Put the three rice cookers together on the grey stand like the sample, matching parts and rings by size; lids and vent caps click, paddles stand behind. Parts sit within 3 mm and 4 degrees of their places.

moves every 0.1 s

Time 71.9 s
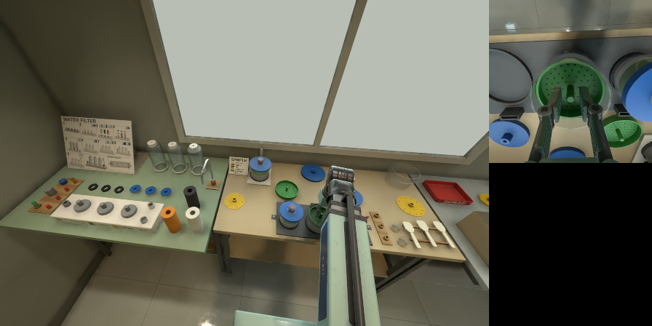C543 R583680364500600500401500513026e575624339

R499473501
R493456503
R483448506500500500518
R466454512
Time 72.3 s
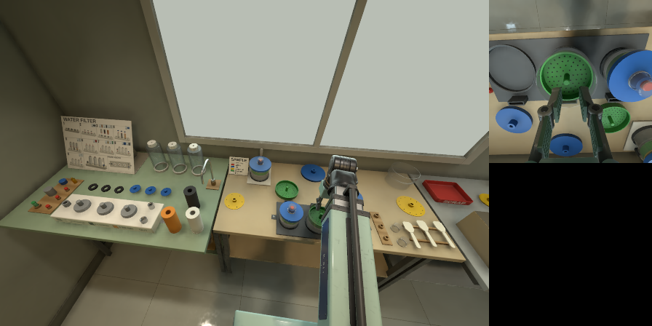C543 R580666365500600501401500513026e574615340

R450468517
R438487521
R433501523
R431509523
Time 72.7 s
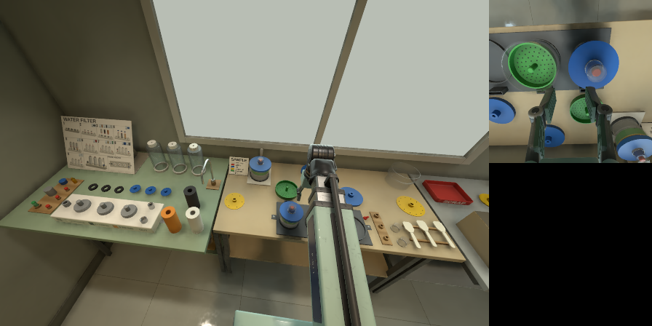C543 R561661372501600500401501513044e560608346

R431513524
R431514523
R432514524
R432514524
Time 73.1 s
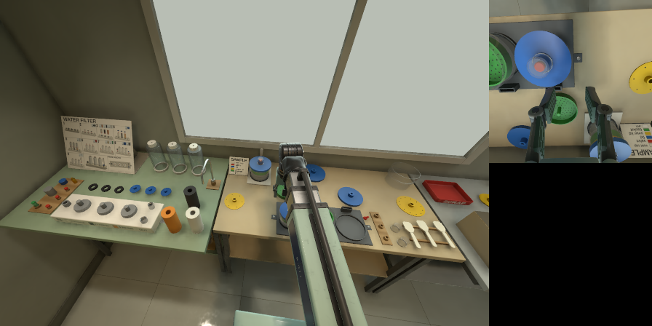C543 R538665379501600500401501513044e541612353

R432514524
R432514524
R432515523
R432515523
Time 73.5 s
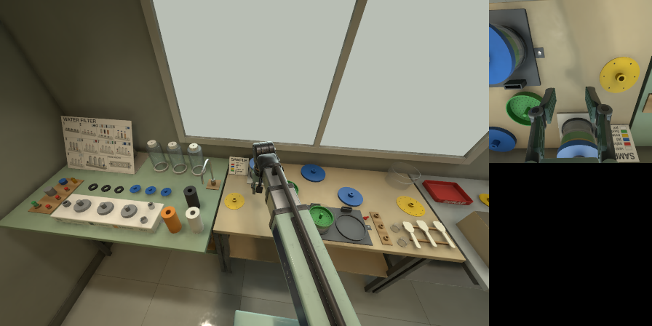C543 R516670387501600500401501513044e523615362

R433516523
R435519523
R439524521
R452526517
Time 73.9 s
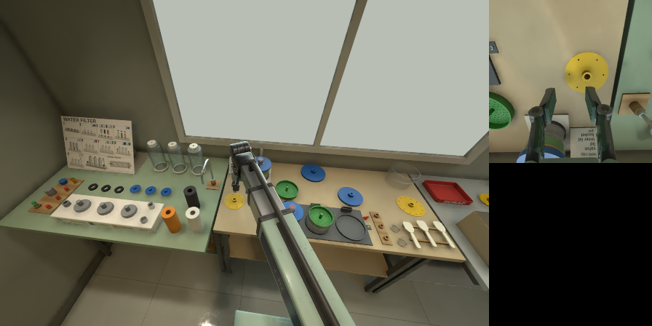C543 R495677395501600500401501513044e504620370

R468527511
R484519505
R494510502
hold
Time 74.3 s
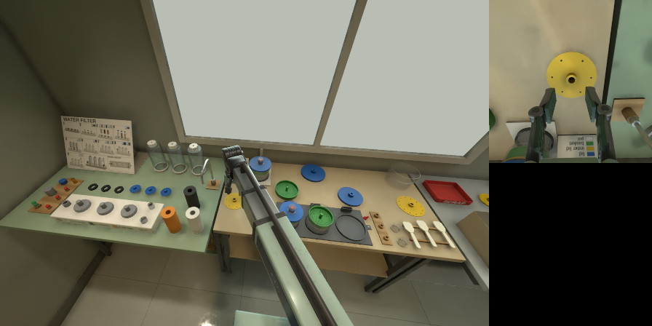C543 R489683397500600500401500513044e497626373

hold
R500500500
hold
R500505500
R499513500
R499522500
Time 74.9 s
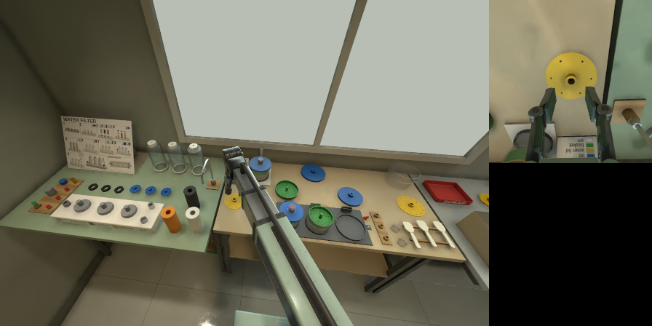C543 R488685397500600500401500513044e497627373

R499529500
R499530499
R499527500
R500520500
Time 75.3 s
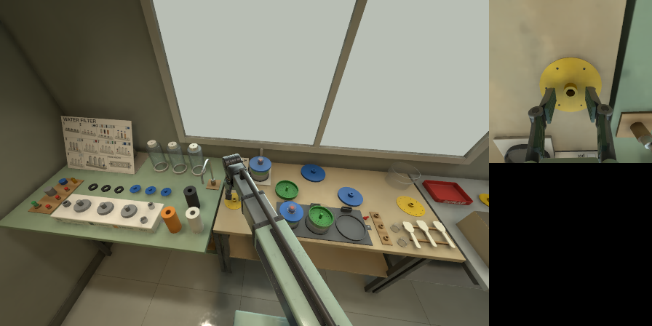C543 R488695397500600500401500513044e497635373

R500511500
hold
hold
R500500500500500500470
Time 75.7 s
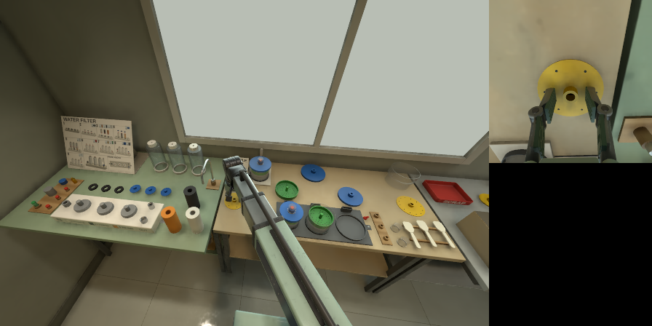C543 R488697397500600500401500513044e497638373

hold
hold
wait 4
R500500500500500500490
hold
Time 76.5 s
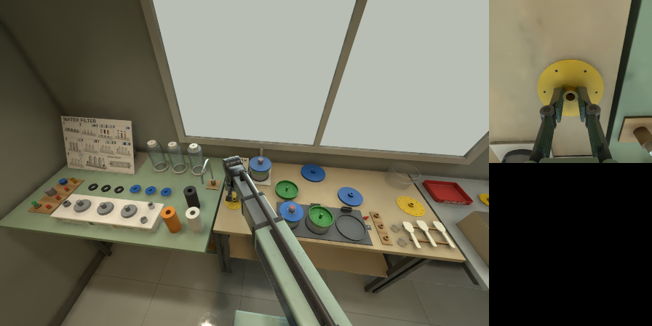C543 R488696397500600500401500513021e497638373

hold
hold
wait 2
R500487500
R500473500
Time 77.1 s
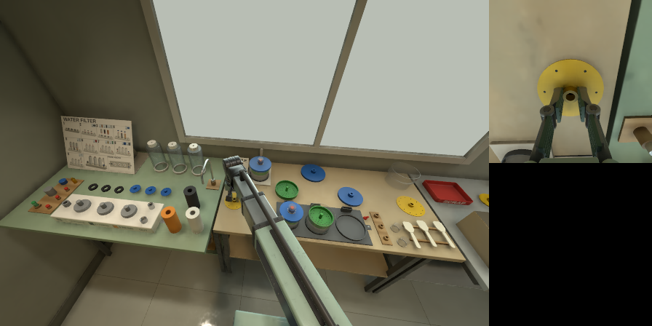C543 R488696397500600500401500513021e497637373

R501455499
R504443498
R512438496
R523439492
